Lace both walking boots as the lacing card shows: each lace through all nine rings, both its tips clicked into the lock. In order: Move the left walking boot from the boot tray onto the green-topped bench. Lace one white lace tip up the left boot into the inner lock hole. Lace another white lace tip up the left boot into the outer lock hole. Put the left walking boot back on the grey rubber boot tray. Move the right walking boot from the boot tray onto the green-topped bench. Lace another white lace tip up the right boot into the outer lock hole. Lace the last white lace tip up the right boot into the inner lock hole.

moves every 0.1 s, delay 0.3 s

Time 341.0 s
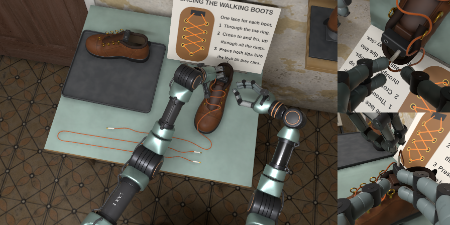C568 R569797389430531565566491575008t500487646i512512647m488512646e580807281 L546795407552574544416553510023t500521646i512482647m488481646e481792321

R504494482500499500500 L491486495
R502496489 L494488497
R500497495 L497492498
R499499498
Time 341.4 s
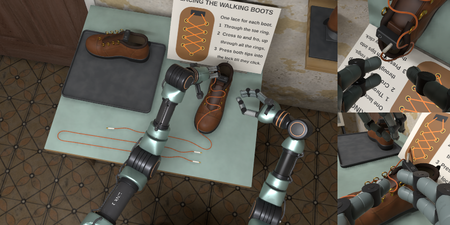C568 R571795379430531565566491575008t500487646i512512647m488512646e583813276 L540791405552574543416553510030t500524646i512477647m488477646e479793322

hold
hold
hold
hold
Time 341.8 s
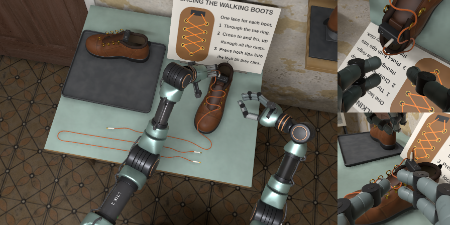C568 R571794378430531564565491575008t500487646i512512647m488512646e583814276 L539788405552574543416553510030t500524646i512477647m488477646e479792323

R500498500
hold
hold
hold
